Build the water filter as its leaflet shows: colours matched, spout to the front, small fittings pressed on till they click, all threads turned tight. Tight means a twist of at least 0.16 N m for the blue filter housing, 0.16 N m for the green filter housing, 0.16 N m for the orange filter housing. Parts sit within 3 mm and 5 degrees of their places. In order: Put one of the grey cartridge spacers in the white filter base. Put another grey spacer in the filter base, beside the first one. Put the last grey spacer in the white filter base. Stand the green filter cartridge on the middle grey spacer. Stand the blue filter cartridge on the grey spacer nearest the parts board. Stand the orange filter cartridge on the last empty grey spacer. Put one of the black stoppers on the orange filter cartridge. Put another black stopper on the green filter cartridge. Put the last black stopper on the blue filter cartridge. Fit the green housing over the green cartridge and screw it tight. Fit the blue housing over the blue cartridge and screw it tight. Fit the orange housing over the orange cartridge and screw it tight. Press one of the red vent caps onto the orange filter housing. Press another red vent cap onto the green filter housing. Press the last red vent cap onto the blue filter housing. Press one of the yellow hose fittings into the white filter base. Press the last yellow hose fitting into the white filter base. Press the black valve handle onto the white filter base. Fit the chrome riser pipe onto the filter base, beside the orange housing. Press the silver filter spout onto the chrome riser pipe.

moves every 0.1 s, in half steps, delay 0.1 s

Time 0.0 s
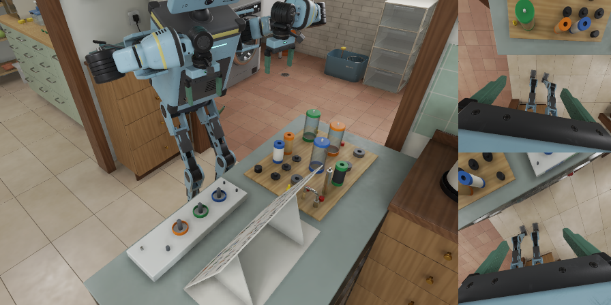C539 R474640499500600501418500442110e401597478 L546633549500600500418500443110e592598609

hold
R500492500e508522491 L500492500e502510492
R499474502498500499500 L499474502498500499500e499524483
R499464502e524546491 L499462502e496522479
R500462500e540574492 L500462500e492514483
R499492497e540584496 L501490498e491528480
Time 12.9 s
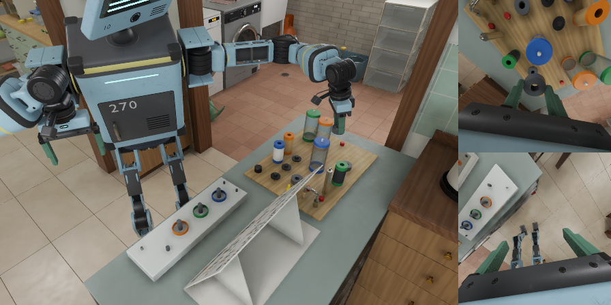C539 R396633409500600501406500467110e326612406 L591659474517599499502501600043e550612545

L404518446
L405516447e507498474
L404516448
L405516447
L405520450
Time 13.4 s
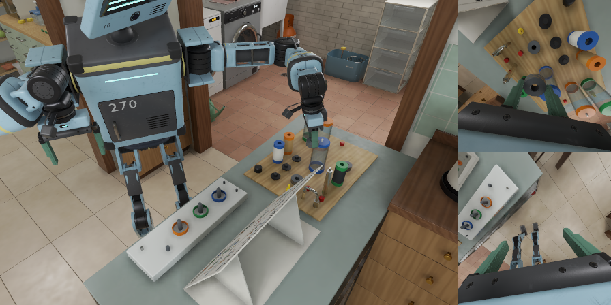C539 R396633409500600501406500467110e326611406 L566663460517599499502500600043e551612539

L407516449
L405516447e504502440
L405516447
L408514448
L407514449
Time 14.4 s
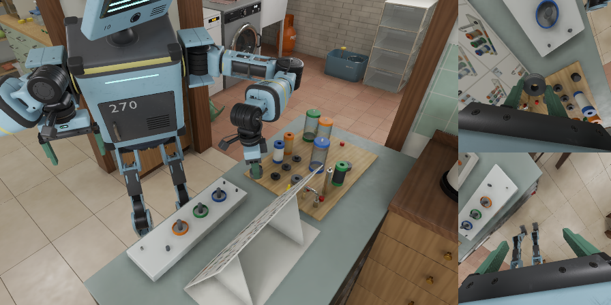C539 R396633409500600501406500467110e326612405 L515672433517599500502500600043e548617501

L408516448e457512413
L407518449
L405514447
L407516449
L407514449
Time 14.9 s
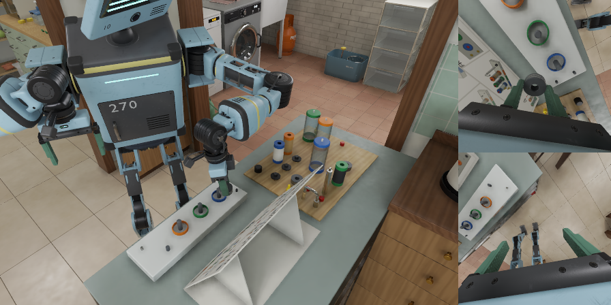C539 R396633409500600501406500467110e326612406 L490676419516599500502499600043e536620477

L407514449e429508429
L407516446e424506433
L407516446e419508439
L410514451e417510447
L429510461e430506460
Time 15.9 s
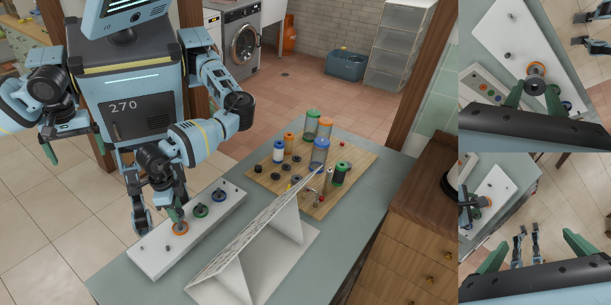C539 R396633409500600501406500467110e326612406 L456682400516599500502500600043e504624452

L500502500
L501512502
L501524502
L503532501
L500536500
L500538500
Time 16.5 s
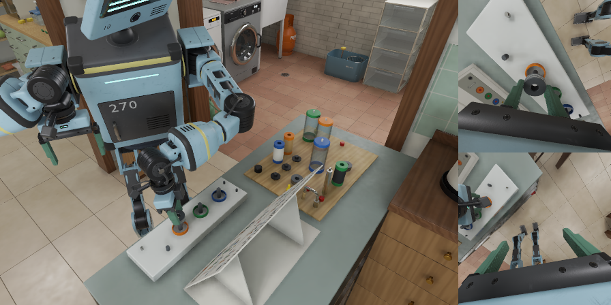C539 R396633409500600501406500467110e326612406 L456686400516599500502500600043e504627452

L500538500
L500536500
L500534500498500501512
L500522500
hold
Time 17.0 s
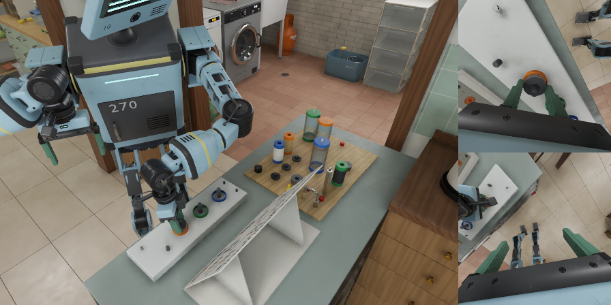C539 R396633409500600501406500467110e326612406 L456696400516599500502500600051e503632453

hold
hold
hold
R482494495e478486507 L505474504
R463488488e455472515 L514446510501500502511
R439478480e431456529 L537432523501500504500
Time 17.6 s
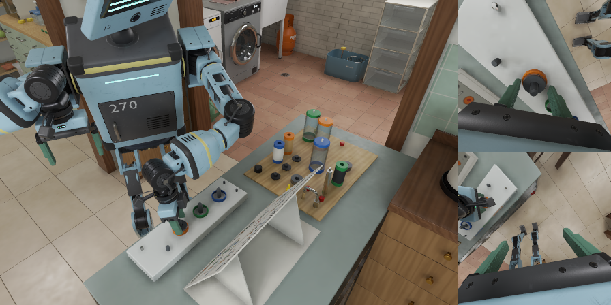C539 R393632408500600501406500467110e324611406 L457693400516599499502500600056e504632453

R424474476e417452541 L559440538501500504500
R419468472e415450549 L578454549501500504500
R419472472e426454551 L587472555502500506500
R417470473e432464552 L591486558501500509500
R420472474e444476546 L590492556500500507500
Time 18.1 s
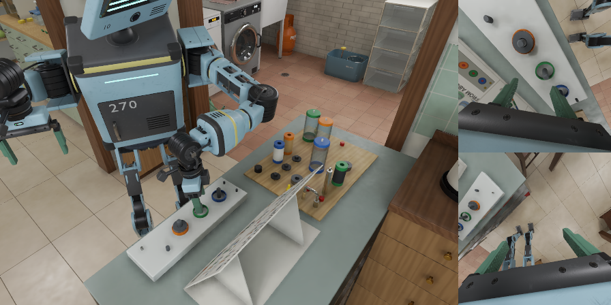C539 R373625401500600501406501467110e304599417 L475681412511599499502500600066e523625464

R434478479e458484538 L591496558502500506500
R453484483e473490525 L591494558502500506500
R475490490 L592494556502500506500
L592496556502500506500
L591494555500500507500
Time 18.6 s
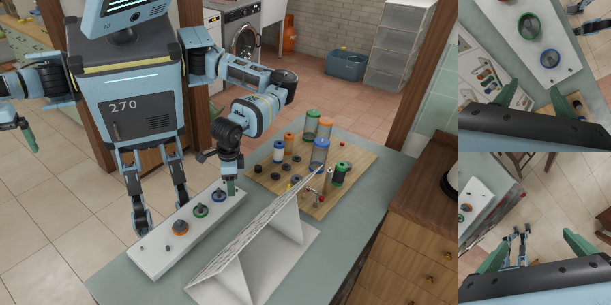C539 R360621397500600501406501467110e294595426 L499679427504600500502500600066e542623488

L587496555500500507500e536484591
L569496543501500504500e525486574
L548496529501500504500e513490549
L524498515501500502500
hold
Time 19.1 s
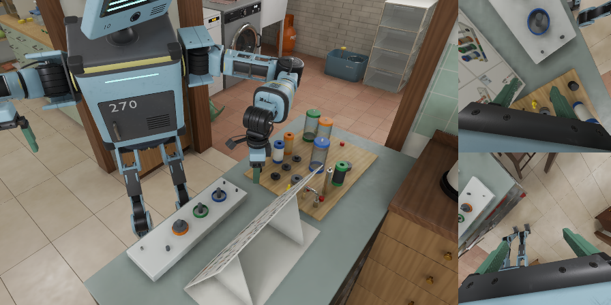C539 R360621397500600500406500467110e294595426 L518678438499600499502501600066e550620509

hold
hold
B500500501
B505499511
B514498527
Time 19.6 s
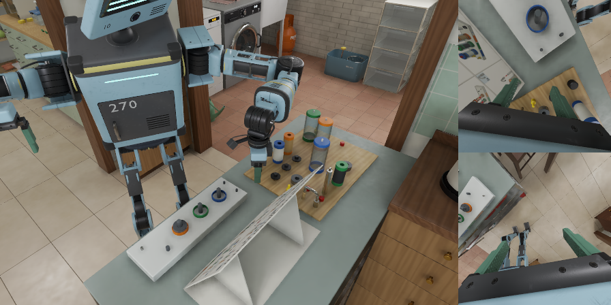C539 R361621397500600500406500466110e294595426 L518678439499600500502500600066e550620510

B523496545
B530495557
B532495562
B530495558
B524496547
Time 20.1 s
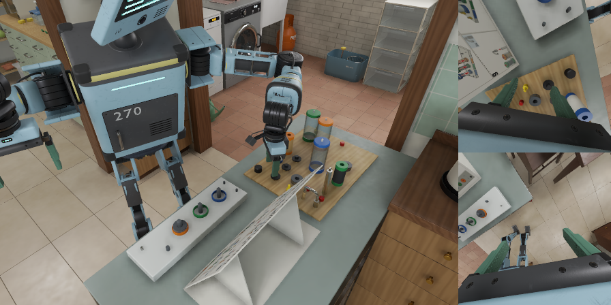C539 R386621376500600501414500450110e313595396 L534678447500600500483500599066e552620522

B515497530
hold
hold
hold
hold
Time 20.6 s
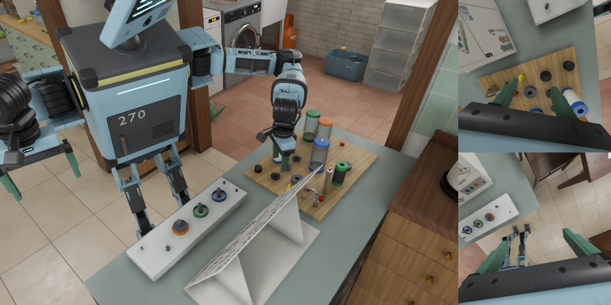C539 R397621371500600501417500444110e326595381 L539678452500600500476500597066e552620528

hold
hold
hold
hold
E496500
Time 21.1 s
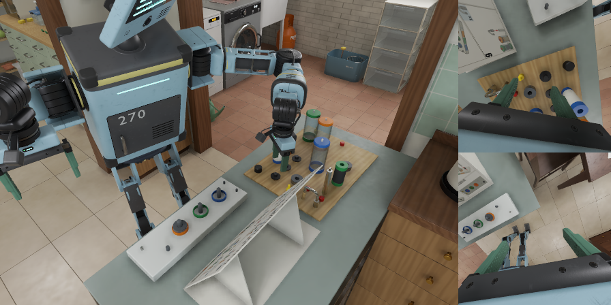C539 R397621371500600500417500444110e326595381 L539678452500600500476500597066e552620528

E479504
E455509
E439513
E443512
hold
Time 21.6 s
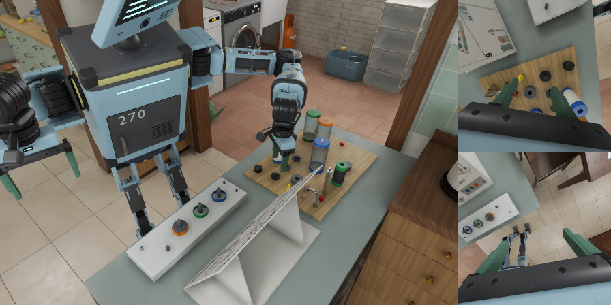C539 R397621371500600500417500444110e326595381 L539678451500600500476500597066e552620528

hold
hold
hold
hold
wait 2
L524492508
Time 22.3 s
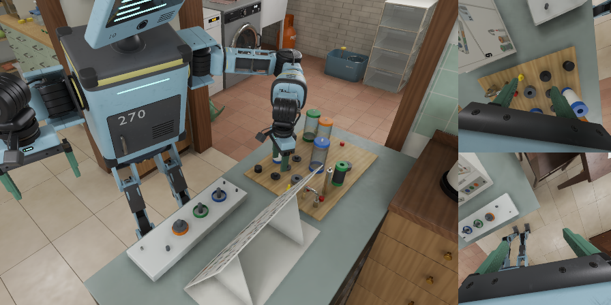C539 R397621371500600500417500444110e326595381 L539678451500600500476500597066e552620528

L550484517
L572474524
L586470527
L593468531
L593468531
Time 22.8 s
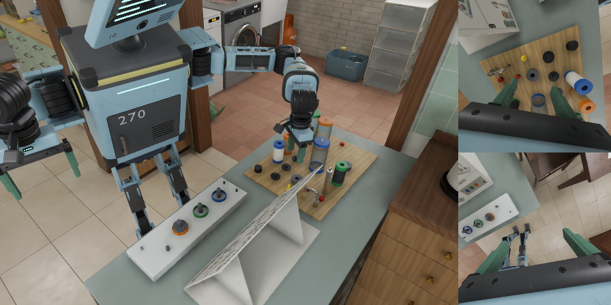C539 R397621371500600500417500444110e326595381 L555673457499600499476500597066e551618534

L592468530
L593470531
L593474531e502486499
L594478533e501486497
L596490532
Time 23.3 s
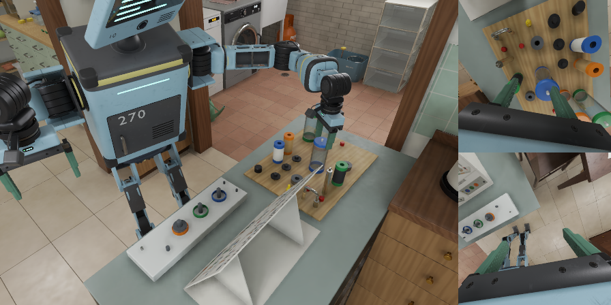C539 R397621371500600500417500444110e326595381 L581665465499600499476500597066e551615537

L595506530
L589532529
L580552526
L562572521
L546586515
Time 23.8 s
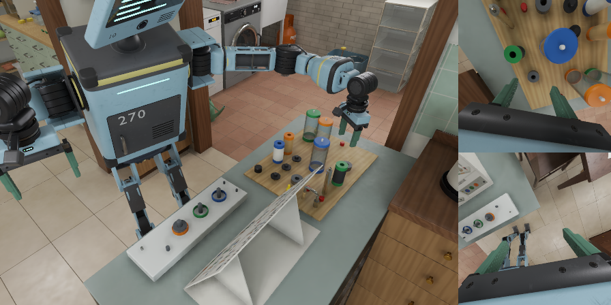C539 R397621371500600500417500444110e326595381 L604671473499600499476501597066e552616531

L530598509
L519598504
L510580501
L503554501e498516487
L500528500
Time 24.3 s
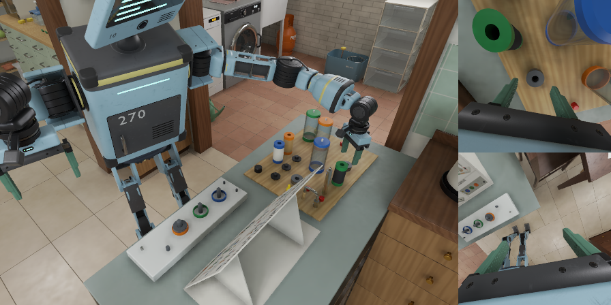C539 R397621371500600500417500444110e326595381 L610694474499600499476501597066e551625523

hold
hold
hold
L499516503
L499530503
L500534500
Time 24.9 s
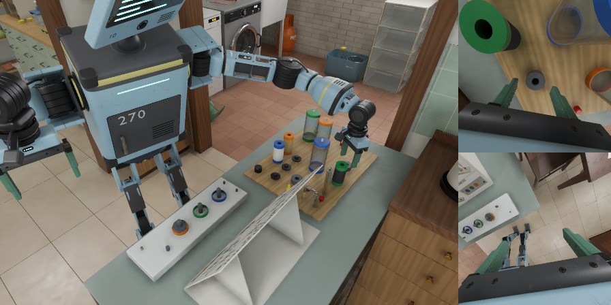C539 R397621371500600500417500444110e326595381 L610698475499600499476501597066e551626522

L500526500
L499514498
hold
hold
L500500500502500499465
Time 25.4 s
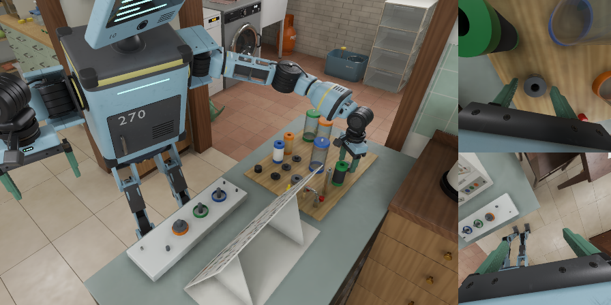C539 R397621371500600500417500444110e326595381 L610703474499600499476501597066e550629521

hold
L500500500
hold
hold
hold
L500474500
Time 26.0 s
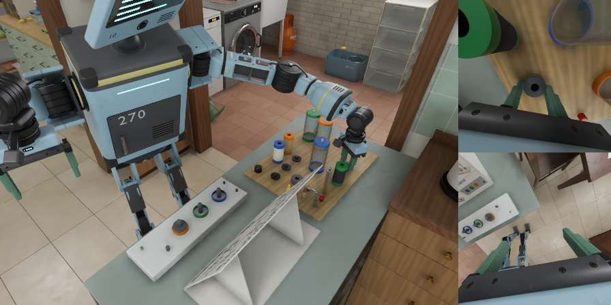C539 R397621371500600500417500444110e326595381 L610703475500600499476500597043e550629520

L500444500
L500414500
L497400499
L493392497
L484396494e503456522
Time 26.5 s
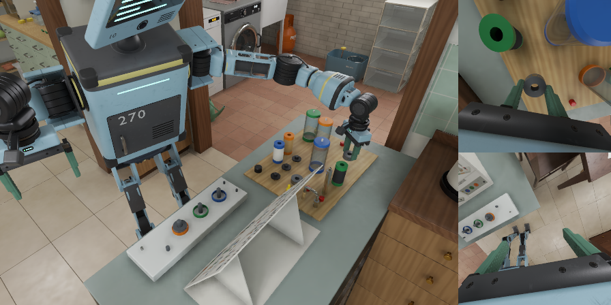C539 R397621371500600500417500444110e326595381 L610687475500600499476501597043e552623525

L466406485
L446418476
L426438468
L412458463498500501500
L403478459
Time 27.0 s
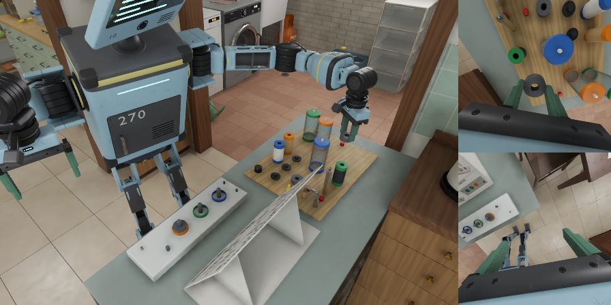C539 R397621371500600500417500444110e326595381 L598663470501600500476501597043e552614532

L400492459
L399504457e501498497
L401512456e501498490
L401516456
L401520456
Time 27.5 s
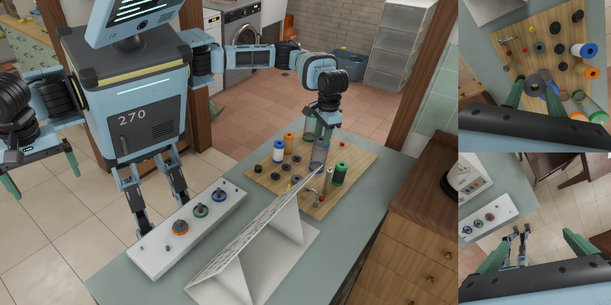C539 R397621371500600500417500444110e326595381 L572661459501600499476501597043e552614534

L402520458
L402520458
L403520459e502506460
L403522459e501506451
L402520458e498510443
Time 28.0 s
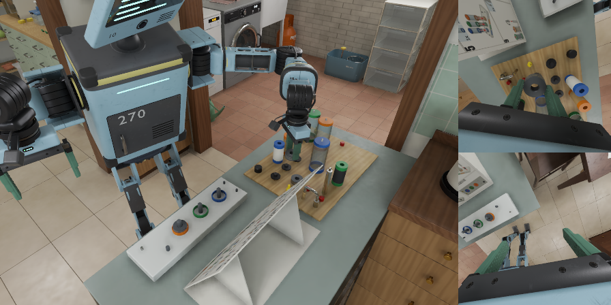C539 R397621371500600500417500444110e326595381 L546666448500600500476500597043e552616526

L404520458e496512440
L403520459
L403522459
L402518458
L402520458
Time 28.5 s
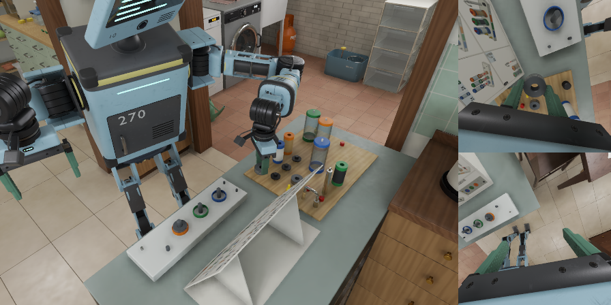C539 R397621371500600500417500444110e326595381 L520672437500600500476500597043e550620509

L402520458e473512417
L404520458
L404520458
L403520459
L403520459
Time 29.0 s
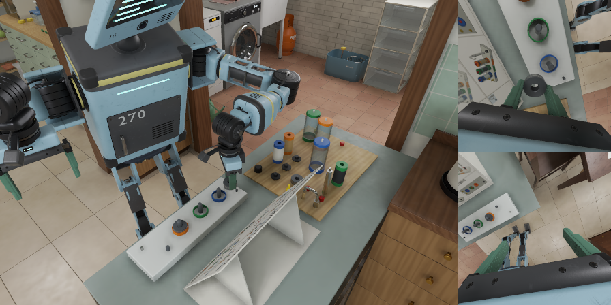C539 R397621371500600500417500444110e326595381 L493677426500600500476500597043e542624486

L406520460
L426516468e451508441
L449510479
L475504488
hold
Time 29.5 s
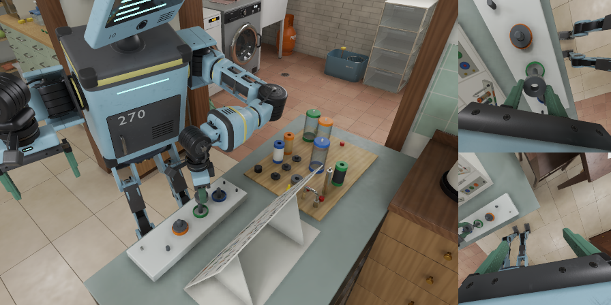C539 R397621371500600500417500444110e326595381 L472681417500600500476500597043e529627469

hold
hold
L500510500
L500522500
L501532502503500501500
